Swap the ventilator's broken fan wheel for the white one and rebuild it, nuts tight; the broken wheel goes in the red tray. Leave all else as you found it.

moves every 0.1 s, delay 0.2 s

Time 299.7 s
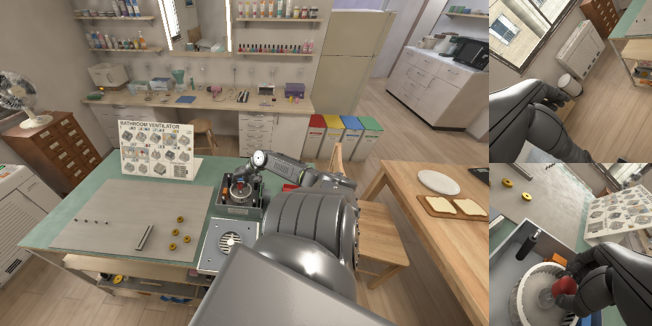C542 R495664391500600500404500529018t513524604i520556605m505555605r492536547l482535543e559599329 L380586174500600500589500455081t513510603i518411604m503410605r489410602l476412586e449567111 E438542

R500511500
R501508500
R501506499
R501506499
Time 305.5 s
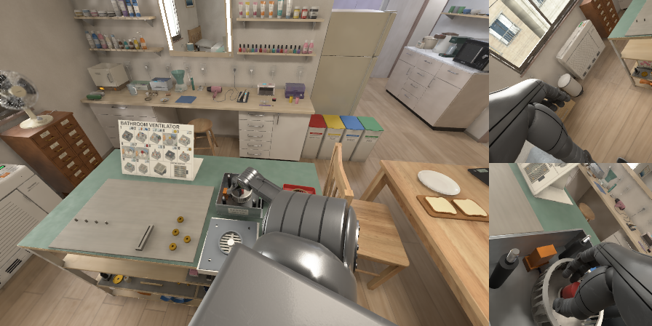C542 R492671387500600500461500592029t513519605i520560605m506562606r492534555l482533550e553617312 L380586174500600500589500455081t513510603i518411604m503410605r489410602l476412586e450567111 E438542

R519500512m499492499
R509500512i499495499m499494499
R494500506i498493499m500499500
R485500499m500501500
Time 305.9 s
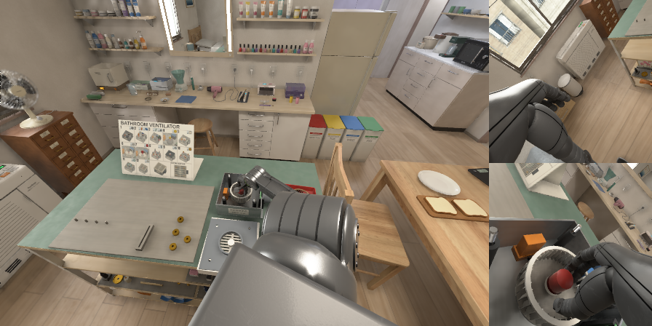C542 R499671390500600500461500592030t513519605i521564606m505560605r492534556l482533550e557615313 L380586174500600500589500454081t513510603i518411604m503410605r489410602l476412586e450567111 E438542

R485499496i500499500m500502500
Ri500501500
hold
Ri500501500
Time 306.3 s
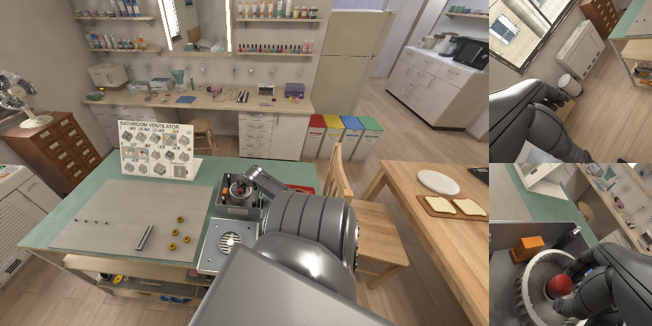C542 R496671391500600500461500592028t513519605i519559605m505560605r492534556l482533550e554616314 L380586174500600500589500455081t513510603i518411604m503410605r489410602l476412586e449567111 E438542

hold
hold
R502500505
R501500509
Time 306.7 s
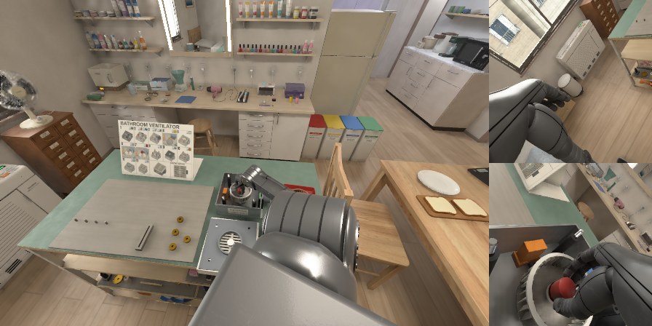C542 R495671391500600500461500592029t513519605i520560605m505560605r492534556l482533550e554616314 L380586174500600500589500455081t513510603i518411604m503410605r489410602l476412586e449567111 E438542

R493500506
R484500498
R484500491
R490500488t501505499e501503496
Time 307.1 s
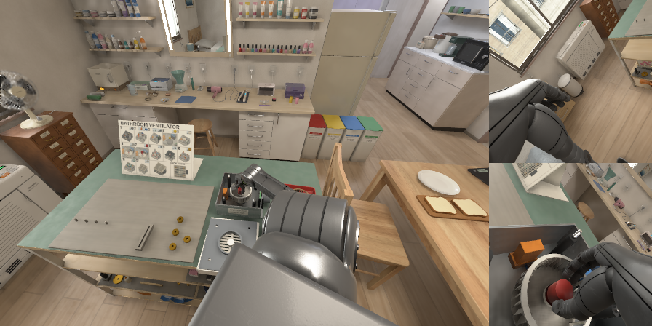C542 R495671393500600500461500592032t513515605i520560605m505560605r492534556l482533550e553616316 L380586174500600500589500455081t513510603i518411604m503410605r489410602l476412586e449567111 E438542

R499500486t501504499e507501493
R505500486t500501500
R512500492t500499500
R519500500
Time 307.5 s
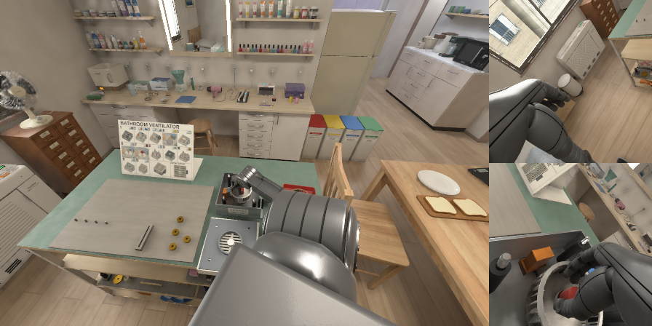C542 R491671389501600500461500592028t513519604i520560605m505560605r492534556l482533550e553617314 L380586174500600500589500455081t513510603i518411604m503410605r489410602l476412586e450567111 E438542

R524500506
R526500509m499495499
R519500511m499493499
R510500513i499495500m500494499
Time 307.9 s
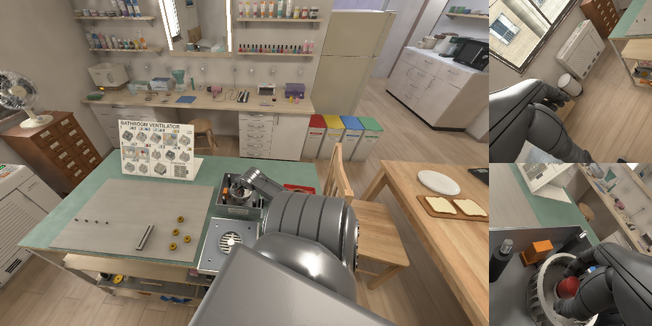C542 R496671388500600500461500592032t512518604i520561605m506566606r492534556l482533550e556616313 L380586174500600500589500455081t513510603i518411604m503410605r489410602l476412586e450567111 E438542

R500499513i499494500m500499500
R493499511m500501500
R487500505i500499500
R483500499i500501500
